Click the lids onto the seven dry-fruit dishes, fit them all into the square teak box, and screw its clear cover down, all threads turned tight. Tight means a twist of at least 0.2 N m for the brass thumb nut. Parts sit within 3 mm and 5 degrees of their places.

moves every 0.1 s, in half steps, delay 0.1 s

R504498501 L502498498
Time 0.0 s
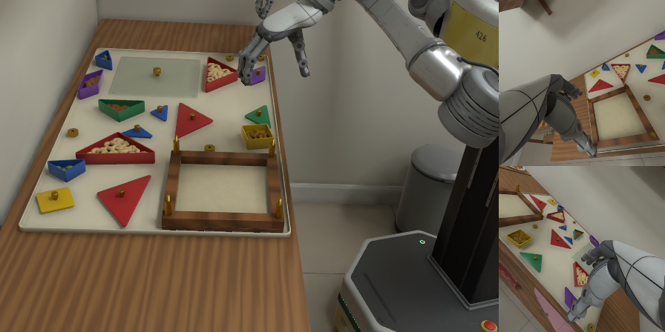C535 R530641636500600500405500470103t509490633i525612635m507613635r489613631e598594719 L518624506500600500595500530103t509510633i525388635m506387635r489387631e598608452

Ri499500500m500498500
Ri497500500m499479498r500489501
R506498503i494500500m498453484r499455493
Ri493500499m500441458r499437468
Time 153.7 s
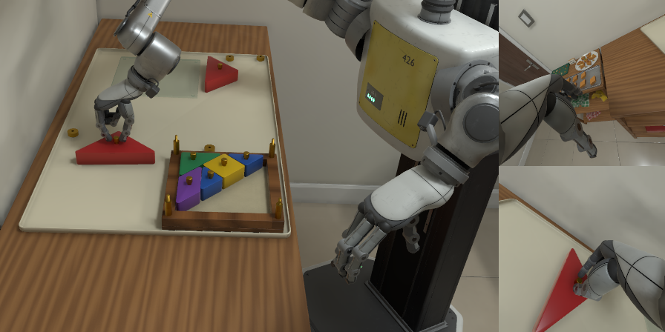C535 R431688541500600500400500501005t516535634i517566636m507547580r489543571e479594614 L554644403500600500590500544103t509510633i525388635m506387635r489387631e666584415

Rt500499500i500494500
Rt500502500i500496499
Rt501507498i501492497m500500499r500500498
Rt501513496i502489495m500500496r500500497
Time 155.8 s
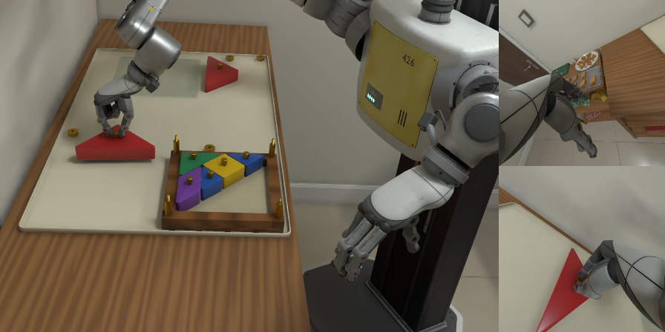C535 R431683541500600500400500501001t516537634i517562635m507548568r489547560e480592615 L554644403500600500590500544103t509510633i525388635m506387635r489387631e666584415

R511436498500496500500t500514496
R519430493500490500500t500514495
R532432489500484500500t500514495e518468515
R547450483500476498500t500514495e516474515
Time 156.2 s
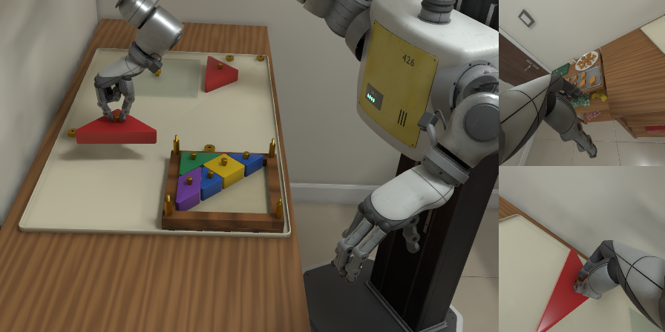C535 R433671540500600500400500497001t516537635i517562635m507548568r489547560e483587618 L554644403500600500590500544103t509510633i525388635m506387635r489387631e666583415

R558472477498468498500t500513496e512486514
R565488474498464498500t500513496
R567494475500464498500t500513496
R569498473500464498500t500514496
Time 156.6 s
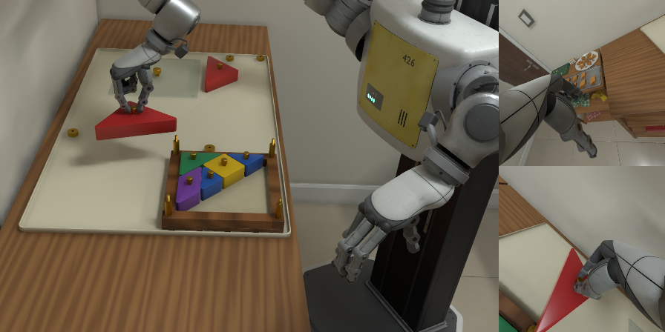C535 R445664535501600500403501475001t516537634i517562635m507548568r489547560e486583622 L554644403500600500590500544103t509510633i525388635m506387635r489387631e666584415

R571498473498462498500t500514496
R571498473498462498500t500514496
R569498475498464498500t500514495
R569498475499462496500t500514495
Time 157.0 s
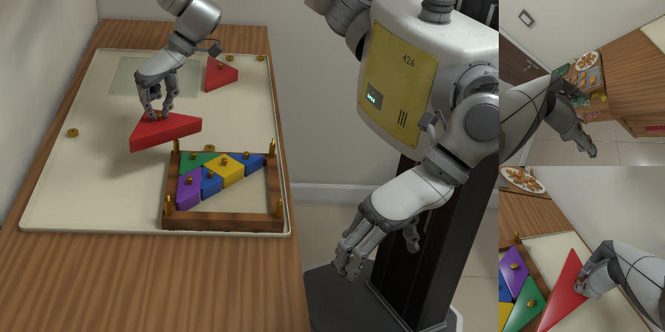C535 R460664528501600501414501449001t516537635i517562635m507548568r489547560e486583623 L554644403500600500590500544103t509510633i525388635m506387635r489387631e666584415

R571498473499462496500t500514495e497500493
R571498473498464498500t500513496e496498489
R569498473498464498500t500513496e494502489
R569498473497462495500t500514496e494504487
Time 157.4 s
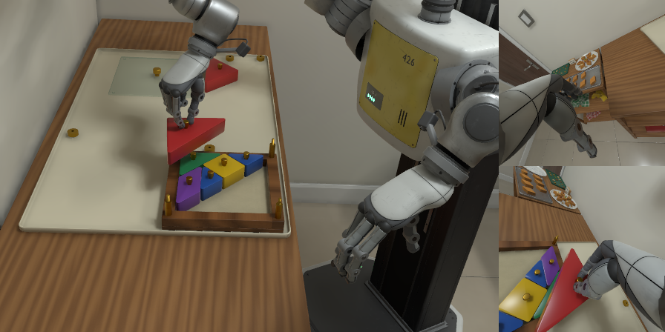C535 R475664522502600501432502427001t516537634i517562635m507548568r489547560e486582622 L554644403500600500590500544103t509510633i525388635m506387635r489387631e666583415

R569498473497462495500t500514496
R569500473498462498500t500514496
R569502473498462498500t500514496
R571506473497464495500t500514495
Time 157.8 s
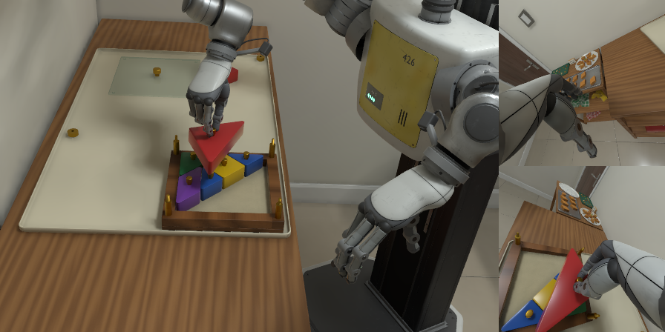C535 R490664516503600501455502411001t516537634i517562635m507548568r489547560e484583618 L554644403500600500590500544103t509510633i525388635m506387635r489387631e666583415

R569510475497464495500t500514495
R565518476498466498500t500514495e484514461
R556528479498470498500t500513496e484518459
R539530486498478498500t500514496e485522469
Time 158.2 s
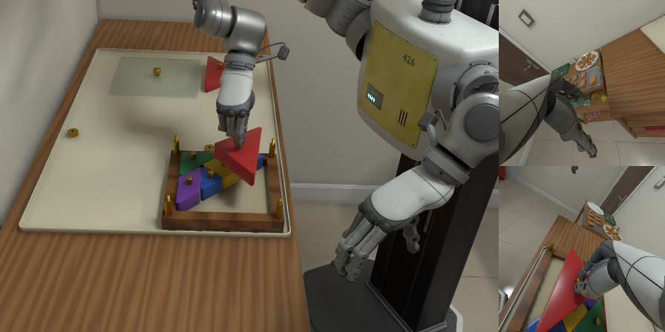C535 R505667510505600501481502402001t516537634i517562635m507548568r489547560e481585611 L554644403500600500590500544103t509510633i525388635m506387635r489387631e666584415

R519528495t499514496
R508518501498498500500t499514496
R504506503t499514495
Rt499514495
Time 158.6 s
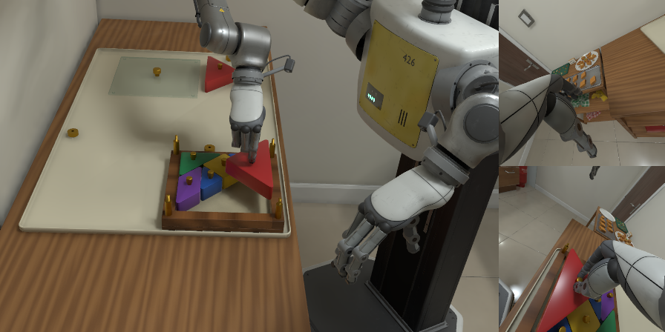C535 R511673507506600501491501400001t516537634i517562635m507548568r489547560e479589606 L554644403500600500590500544103t509510633i525388635m506387635r489387631e666583415

Rt499514495
Rt499514496
Rt499514496
Rt499514496
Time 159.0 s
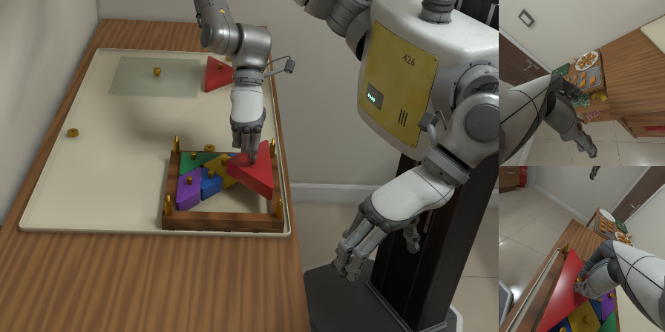C535 R511673507506600501491501400001t516537634i517562635m507548568r489547560e479589606 L554644403500600500590500544103t509510633i525388635m506387635r489387631e666583415

R499504504500500498500t499514495
R499512504t499514495
R501520504498502498500t499514495i502487496
R501526504t499514496
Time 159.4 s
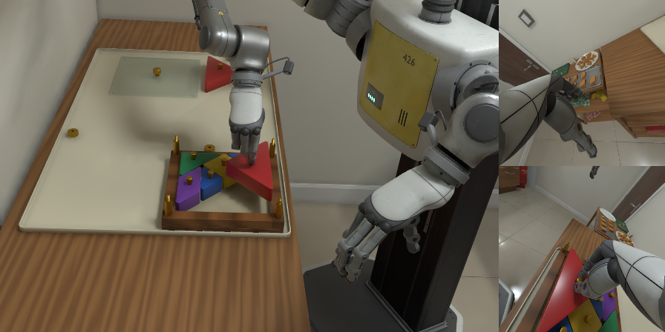C535 R511675508506600501491501400001t516537634i517562635m507548568r489547560e478590606 L554644403500600500590500544103t509510633i525388635m506387635r489387631e666583415

R502528502500500500500t499514496
R502524502t499513495
R502514502t499513495
Rt499513495i503486495
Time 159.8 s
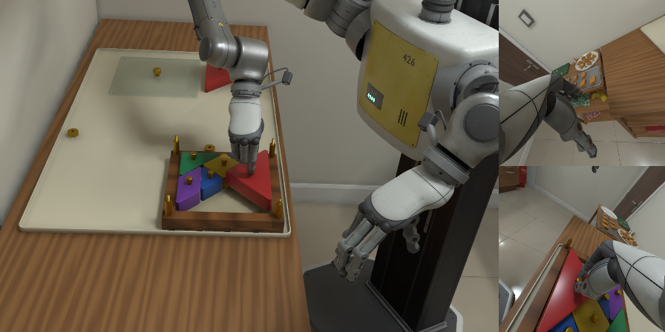C535 R511681508507600501491501400001t516538634i517562636m507548568r489547560e477594604 L554644403500600500590500544103t509510633i525388635m506387635r489387631e666583415

Rt499513496
Rt499513496
Rt499513496
R502498502t499513496
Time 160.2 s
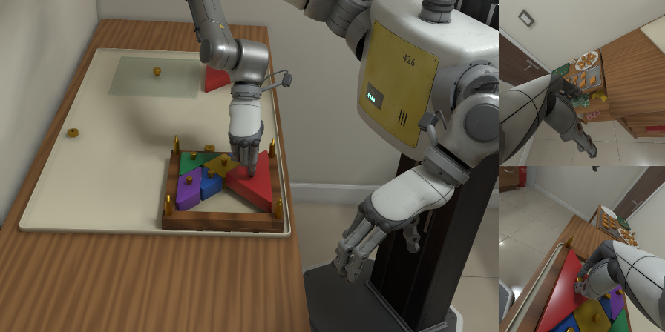C535 R511682508507600500491501400001t516537634i518562636m507548568r489547560e477594604 L554644403500600500590500544103t509510633i525388635m506387635r489387631e666583415

R500506502498500500500t499514496
R500512502496500499500t499514496
R501514504494500499500t499514496
R501512504t499509497i500490497
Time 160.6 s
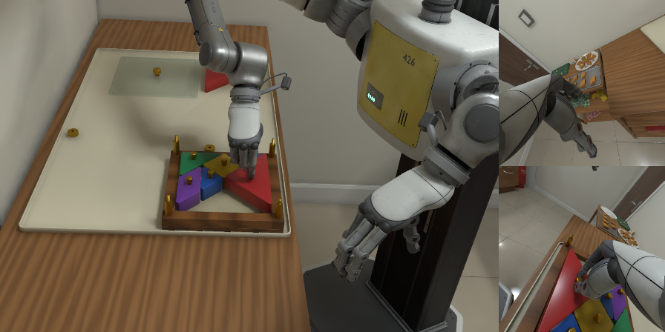C535 R510684508507600499491499400001t516538634i518562636m507548568r489547560e476596604 L554644403500600500590500544103t509510633i525388635m506387635r489387631e666583415

R502506502498500500500t500503499i500497499
R502498502t500499500i501500500
R502496502i501501500
R502494502t500499500i500501500
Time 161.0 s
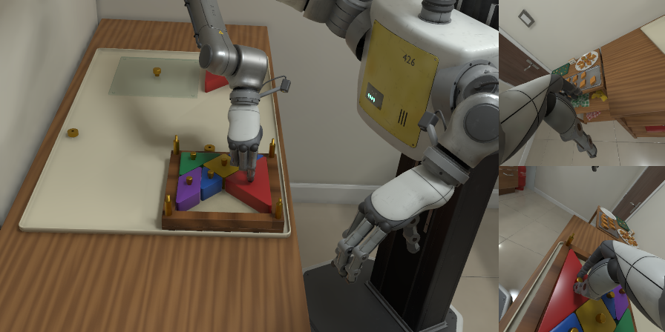C535 R510685508508600497491498400003t516536634i518563636m507548568r489547560e476598605 L554644403500600500590500544103t509510633i525388635m506387635r489387631e666583415

R502494502i500501500
R502494502t500497500i500503500
Rt499494499i499507499m500500502r500498504
Rt499491499i499510499m500499508r500499505
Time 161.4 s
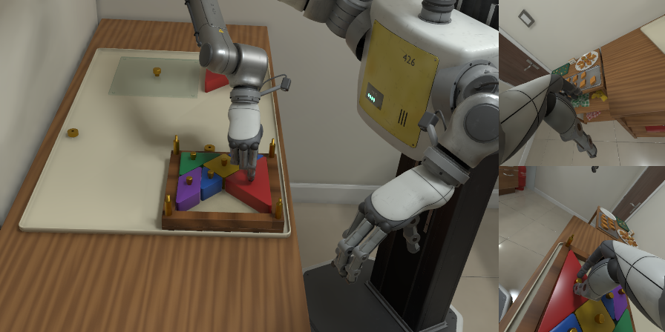C535 R511684508508600497491498400006t516534634i518565636m507548568r489547560e476597605 L554644403500600500590500544103t509510633i525388635m506387635r489387631e666583415

Rt499494500i498508500m500499509r500499506
Ri499504500m500499508r500499506
R502496502i499501500m500500502r500499505e503492496
R502480502501500504500m499500502r500498504
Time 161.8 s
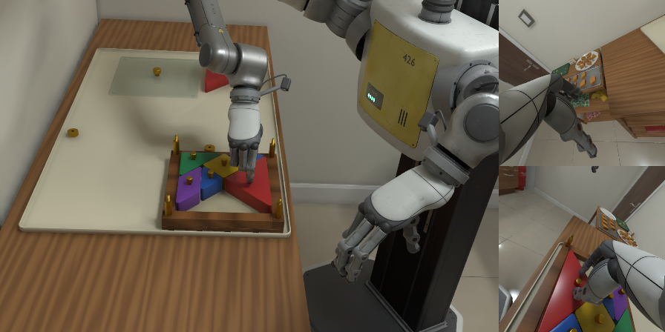C535 R511684508508600497491498400017t515527634i517574636m507547577r489545568e476597605 L554644403500600500590500544103t509510633i525388635m506387635r489387631e666583415

R502462502503500507500m499500502
R501450506503504509500
R498448512503510509500t501503500i500498500m500500502r500500501
R493464519503518507500t500504499i500496499
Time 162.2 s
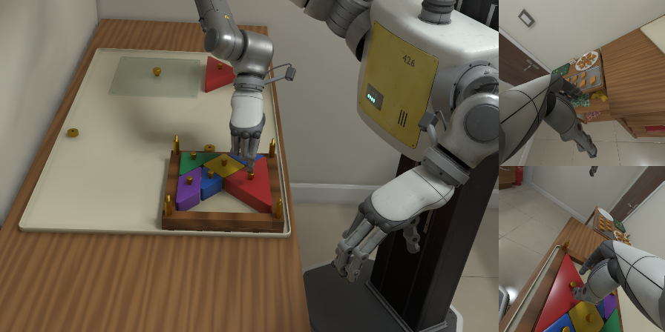C535 R510676508502600499488499401017t515527634i516574636m506547579r489543571e478591605 L554644403500600500590500544103t509510633i525388635m506387635r489387631e666584415

R487484528501524504500t501508498i501492498m500500499r500501498
R482494534500532502500t500501500i500499500m500500501r500501500
R481498540500536500500t500503500i500497500m500501500r500500499
R481500540502538500500t500506499i500494499m500500497r500500498
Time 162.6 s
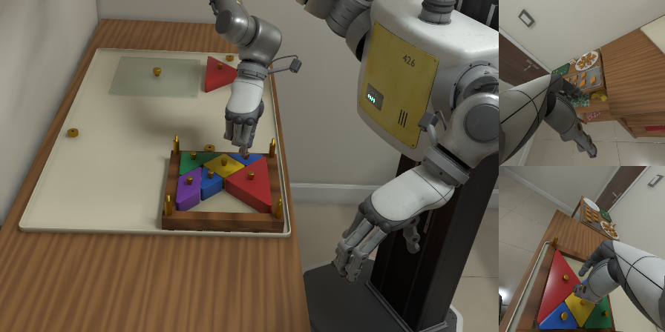C535 R507672514500600499468499405010t516532633i517570635m507546579r489544570e481587610 L554644403500600500590500544103t509510633i525388635m506387635r489387631e666584415

R481500540502538500500t500499500i499500500m500501500r500499501e506494515
R479500539500536500500t499496501i499504501e508494515
R481500540500536500500
R481500540502538500500
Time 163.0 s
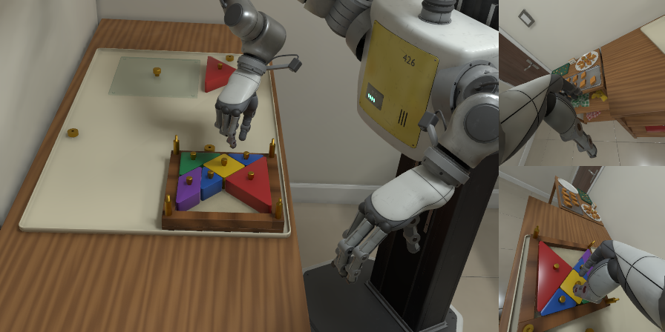C535 R502673522501600499443500418011t515531634i516571635m507547579r489543571e482586615 L554644403500600500590500544103t509510633i525388635m506387635r489387631e666584415

R479500539502538502500
R479500539502536502500
R481500540502536500500
R481500540500538500500
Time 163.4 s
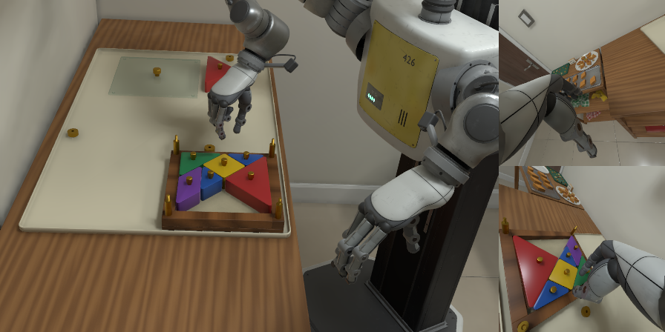C535 R498673531500600500422500437014t515530634i516572636m507548580r489543571e483586619 L554644403500600500590500544103t509510633i525388635m506387635r489387631e666584415

R481500540502538500500
R481500540502536500500
R481500540502536500500
R481500540502538500500e502496502
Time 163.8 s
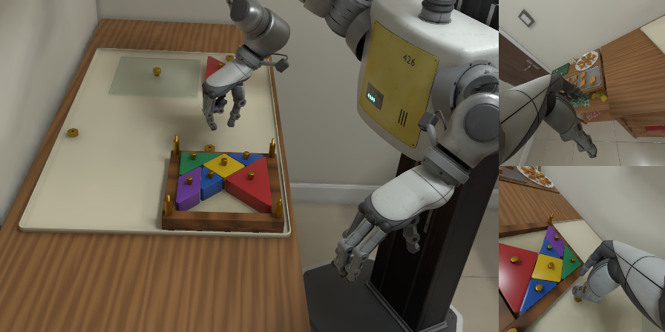C535 R493673539500600499408500462014t515530634i516572636m507548580r489543571e484587621 L554644403500600500590500544103t509510633i525388635m506387635r489387631e666584415

R481500541502538500500e504496503
R483500542502536502500
R485500544502536500500
R486500548500538500500
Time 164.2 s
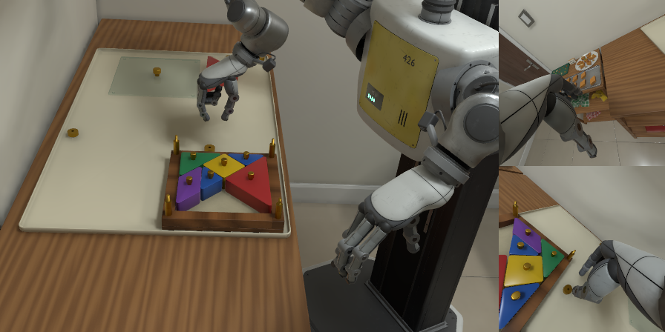C535 R489673548500600500401500489014t515530634i516572636m507548580r489543571e485586623 L554644403500600500590500544103t509510633i525388635m506387635r489387631e666584415

R488500551500538500500
R490500551502536500500
R491500553502536500500
R493500554502538500500
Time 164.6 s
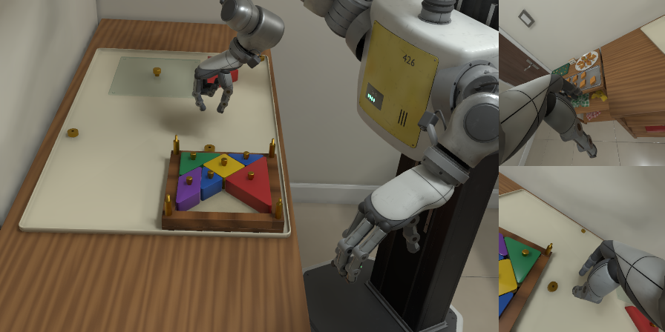C535 R486673559500600500402500518014t515530634i516572636m507548580r489543571e486588628 L554644403500600500590500544103t509510633i525388635m506387635r489387631e666584415

R493500558500538500500
R494500560500536500500e518498529
R496500562502538500500e515500531
R498498562502538500500e517506533
